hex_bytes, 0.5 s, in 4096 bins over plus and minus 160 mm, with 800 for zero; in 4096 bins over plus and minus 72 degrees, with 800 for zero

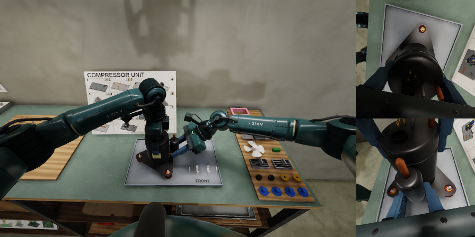R -15 473 352, -78 62 -12, -16 -1 99, 34. L -77 422 352, -3 100 0, 0 0 100, 84. Base. Head -8 41. Camera 553, 0 66 75, 100 0 0

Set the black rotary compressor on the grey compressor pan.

7EA7F28037EF80C7DCFFF7EA7DE8087D7812800544800800800800800
